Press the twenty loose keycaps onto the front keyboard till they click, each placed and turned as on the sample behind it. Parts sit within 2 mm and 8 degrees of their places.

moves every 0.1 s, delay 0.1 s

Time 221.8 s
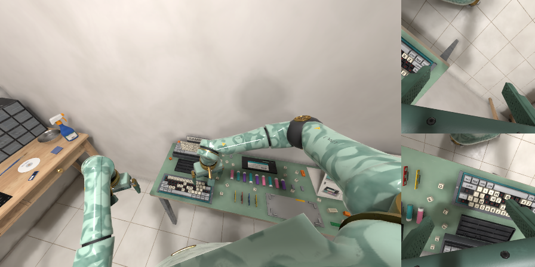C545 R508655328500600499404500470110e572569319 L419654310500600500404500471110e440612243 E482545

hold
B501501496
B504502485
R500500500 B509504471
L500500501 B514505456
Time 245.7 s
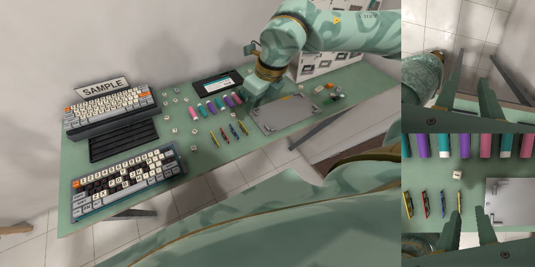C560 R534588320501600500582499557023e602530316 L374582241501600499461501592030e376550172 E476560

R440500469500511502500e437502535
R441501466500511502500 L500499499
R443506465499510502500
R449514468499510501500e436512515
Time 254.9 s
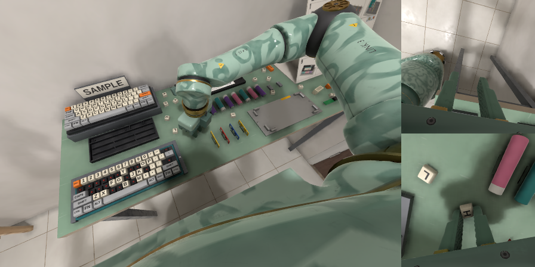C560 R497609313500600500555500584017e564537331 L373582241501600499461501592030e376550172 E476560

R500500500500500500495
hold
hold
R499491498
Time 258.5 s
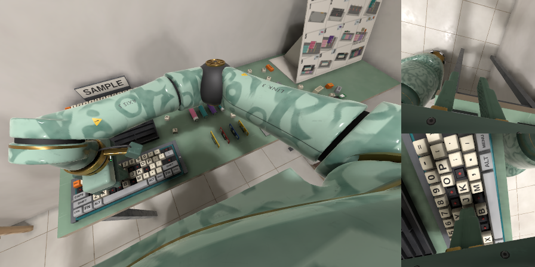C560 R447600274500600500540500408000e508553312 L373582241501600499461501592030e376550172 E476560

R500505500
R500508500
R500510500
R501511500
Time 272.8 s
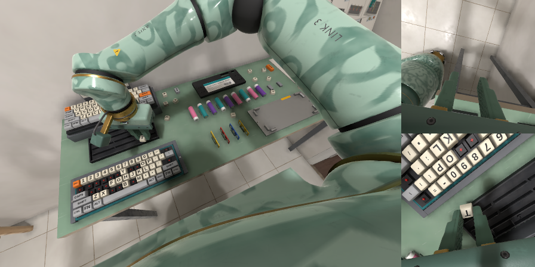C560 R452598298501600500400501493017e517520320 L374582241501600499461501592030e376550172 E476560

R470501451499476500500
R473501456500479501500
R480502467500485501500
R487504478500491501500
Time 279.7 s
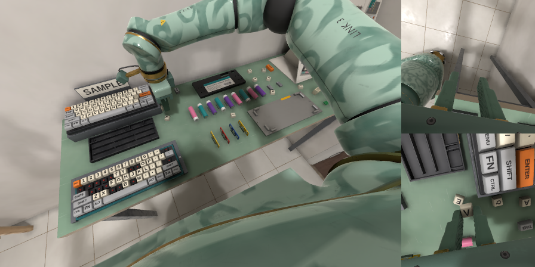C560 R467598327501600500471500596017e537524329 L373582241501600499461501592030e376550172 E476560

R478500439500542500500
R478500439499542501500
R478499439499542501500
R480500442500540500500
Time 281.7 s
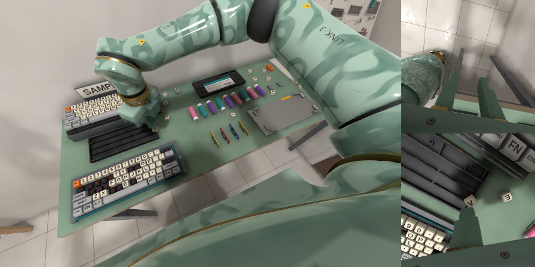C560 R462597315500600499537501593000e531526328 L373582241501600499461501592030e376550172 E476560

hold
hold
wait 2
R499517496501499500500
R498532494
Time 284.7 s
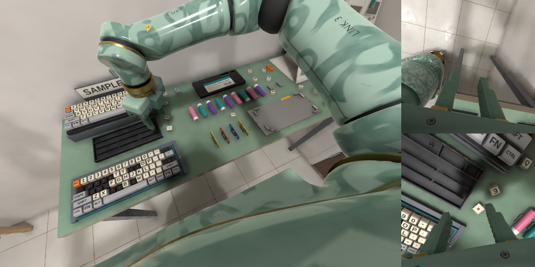C560 R465592316501600500537500593053e535523328 L374582241501600499461501592030e376550172 E476560

hold
hold
R500504499498495496460
R502509500497490491460
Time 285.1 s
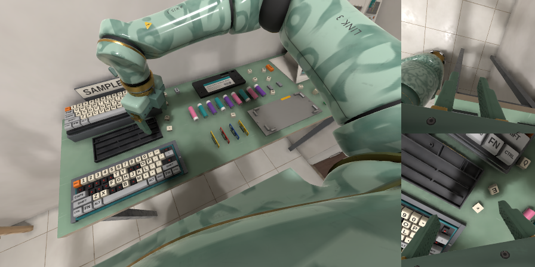C560 R466592316501600500536500593090e534523328 L373582241501600499461501592030e376550172 E476560

R507513501496484484460
R513514502496479479472
R516512503497477478500
R517510503499478480500
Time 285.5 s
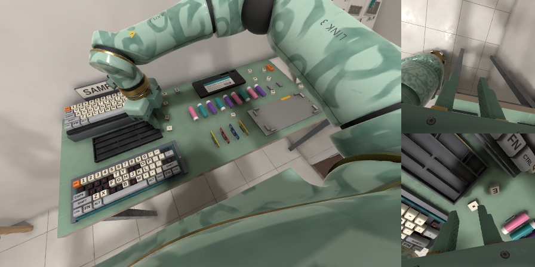C560 R469597316526597497512500599025e522521323 L374582241501600499461501592030e376550172 E476560

R512510502500483485500
R505509501501490490500
R501506500501495495500
hold
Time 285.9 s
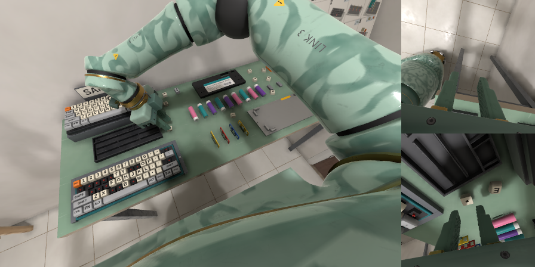C560 R473601317543590503492501600025e515521319 L374582241501600499461501592030e376550172 E476560

R501500500
hold
R500501500
R500504500500498500500
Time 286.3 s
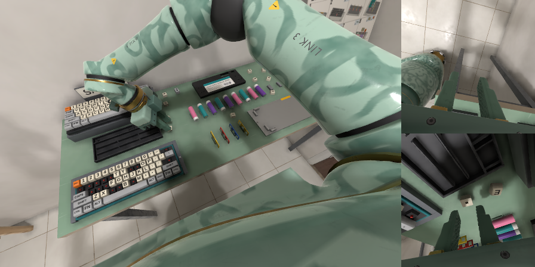C560 R473602317544590504490500599025e514522319 L373582241501600499461501592030e376550172 E476560

R501508500500495500500
R501511500
R501513500
R500510500
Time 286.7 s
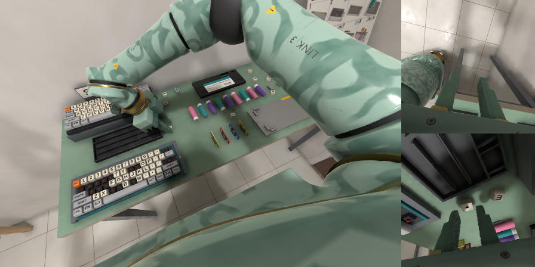C560 R473605318544590506486500599025e514524319 L373582241501600499461501592030e376550172 E476560

R500506499
hold
hold
hold
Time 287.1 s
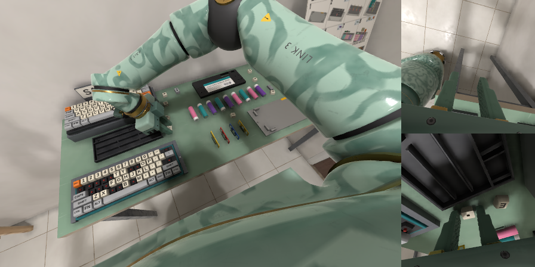C560 R473608317544590506486500599025e513525319 L374582241501600499461501592030e376550172 E476560

R500500500500500500489
hold
hold
R501499500500500500495
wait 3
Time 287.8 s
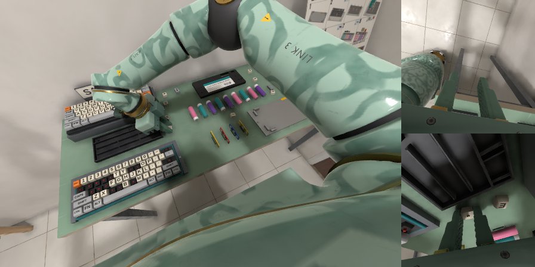C560 R473608317544590506486501599017e513525319 L374582241501600499461501592030e376550172 E476560

R500490499
R502481498
R509477496500502500500
R516482493500504500500
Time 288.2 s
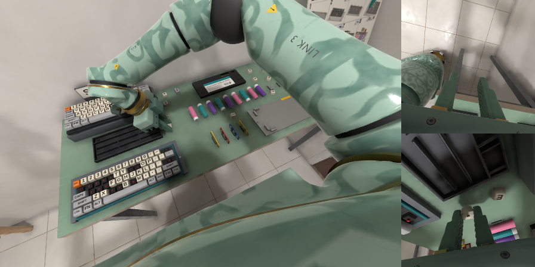C560 R474603317544590506486500599017e514523319 L374582241501600499461501592030e376550172 E476560

R514497494
R507511497499502500500
R502512499
R500505500500501500500
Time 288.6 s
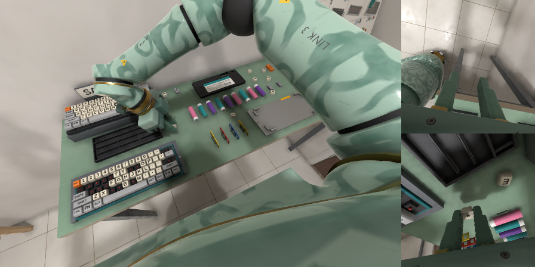C560 R478603315544590504490501599017e518521321 L374582241501600499461501592030e376550172 E476560

hold
hold
R500504499
R500507499500500501500
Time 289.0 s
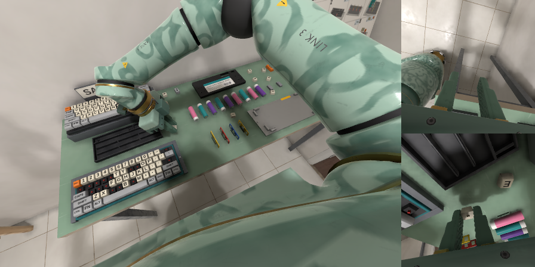C560 R478603315544590504490501600017e518522321 L374582241501600499461501592030e376550172 E476560

R500505499499500507500
R500501499498500514500
R501500500498500518500
R501500500498500519500
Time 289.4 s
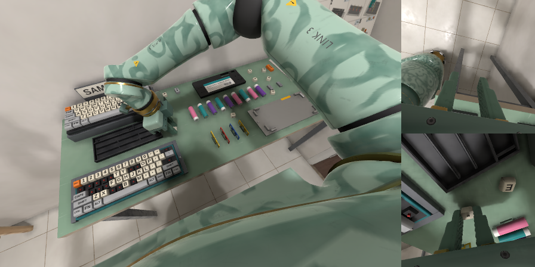C560 R478605315532595502490501600017e523523324 L373582241501600499461501592030e376550172 E476560

R501500500498500518500
R500499500498500518500
R500500500498501518500
R501500500498501518500
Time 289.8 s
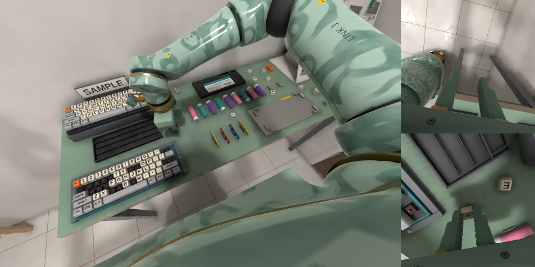C560 R478605315506600500490500600017e539525330 L373582241501600499461501592030e376550172 E476560

R501500500498500518500
R500500500498500518500
R500500500498500518500
R501500500498500518500
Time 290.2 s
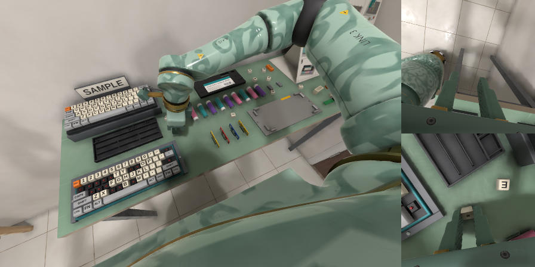C560 R478606315481598498491500600017e555531332 L373582241501600499461501592030e376550172 E476560

R501501500497500518500
R500501500497500518500
R500501500498500518500
R500501499498500519500
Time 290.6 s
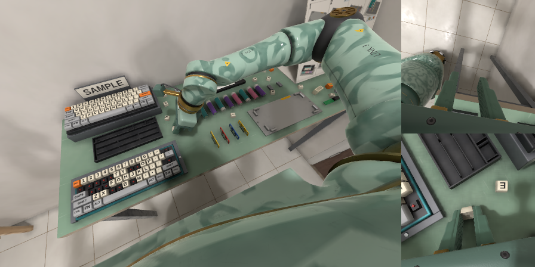C560 R478606315456590495491501600017e570539330 L373582241501600499461501592030e376550172 E476560

R501501499498500518500
R501501500498500518500
R500501500498500518500
R500500500498500517500
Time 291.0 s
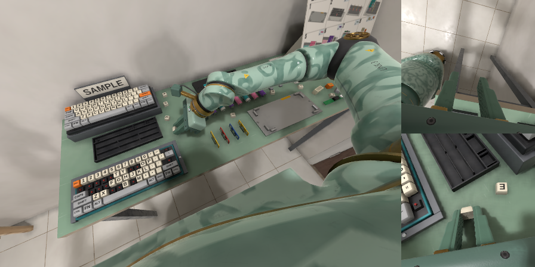C560 R478606315435575493490501600017e583547326 L373582241501600499461501592030e376550172 E476560

R501500500499500511500
hold
hold
hold
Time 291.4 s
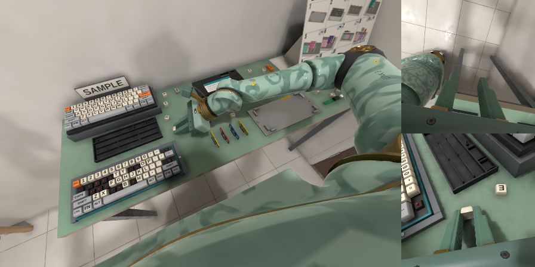C560 R478606315425566492490501600017e589552322 L374582241501600499461501592030e376550172 E476560

R500501499
R500502499500500500510
R500502499500500500508
hold
hold
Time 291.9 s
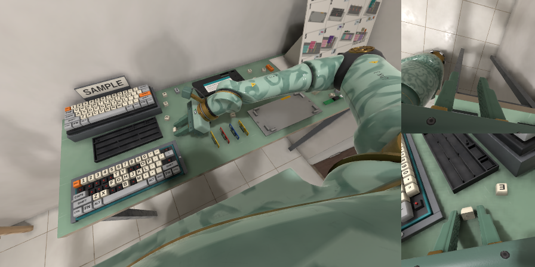C560 R478607315425566492490501600025e589553322 L373582241501600499461501592030e376550172 E476560

R500499500500500499500
R500494500501500493500
R501489500502500486500
R501483500502500481500
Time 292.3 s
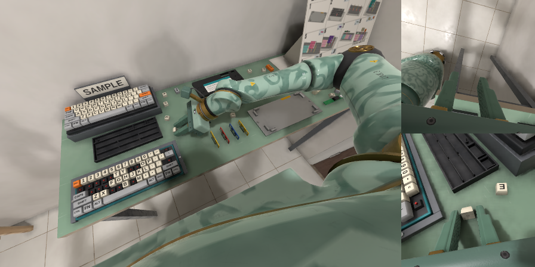C560 R478606315428569492490501600025e588551323 L373582241501600499461501592030e376550172 E476560

R501481499502500481500
R500486499502500488500
hold
R501499500
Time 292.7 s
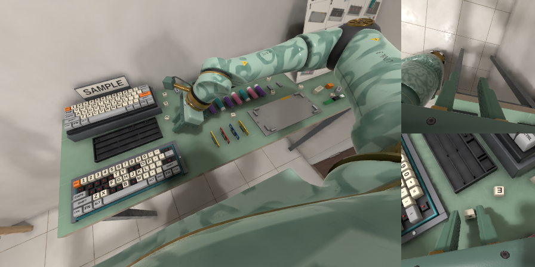C560 R478600315446584495491500600025e579542328 L374582241501600499461501592030e376550173 E476560

hold
R500499500500500498535
R500498500501500491500
R500497500502500481500
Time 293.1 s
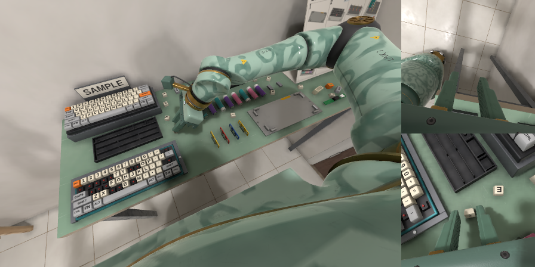C560 R478600315447584494491501600037e578541328 L373582241501600499461501592030e376550172 E476560

R499496499503500470500
R498495499504500463500
R498495499504500469500
R499496499502500479500
